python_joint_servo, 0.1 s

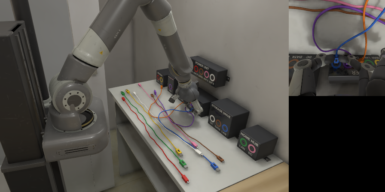R joints -12 32 9 117 -29 11 -61, 604 194 42, 35 13 -93, -21 98 6, 8, tips 0 -18 157, 30 126 155, 0 13 160, -30 123 159. Torso joints 703. Camera 123 -699 648, 22 85 -47, 97 -25 0
arm.servo_j([-0.205, 0.566, 0.159, 2.044, -0.502, 0.198, -1.063])
arm.gripper.move(0.008)
arm.move_thumb(0.000, -0.018, 0.157)
arm.move_index(0.030, 0.126, 0.155)
arm.move_middle(0.000, 0.013, 0.160)
arm.move_ring(-0.030, 0.123, 0.159)
torso.move(0.703)

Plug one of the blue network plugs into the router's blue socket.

arm.servo_j([-0.219, 0.567, 0.143, 2.047, -0.502, 0.181, -1.051])
arm.gripper.move(0.000)
arm.move_thumb(0.000, 0.001, 0.145)
arm.move_middle(0.000, -0.017, 0.138)
arm.move_ring(-0.030, 0.127, 0.155)
